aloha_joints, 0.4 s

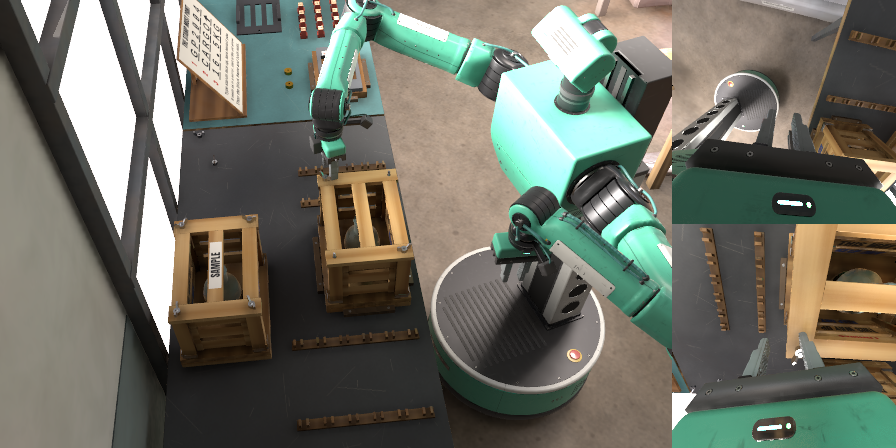R joints 109 40 -98 100 -75 93 -119, 583 -186 213, 0 -1 -100, 3 100 -1, 43. L joints 131 71 -100 135 120 -101 -39, 354 298 271, 1 0 -100, 96 -26 1, 24. Torso joints 543. Base. Camera 980 956 1472, -21 -60 -77, -93 36 -2
[2.292, 1.236, -1.741, 2.358, 2.090, -1.757, -0.687, 0.22, 1.901, 0.697, -1.703, 1.741, -1.312, 1.615, -2.081, 0.40, 0.543, 0.000, 0.000, 0.000]

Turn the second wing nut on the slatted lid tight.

[2.292, 1.236, -1.742, 2.358, 2.089, -1.757, -0.687, 0.22, 1.879, 0.639, -1.699, 1.629, -1.323, 1.619, -2.135, 0.40, 0.543, 0.000, 0.000, 0.001]
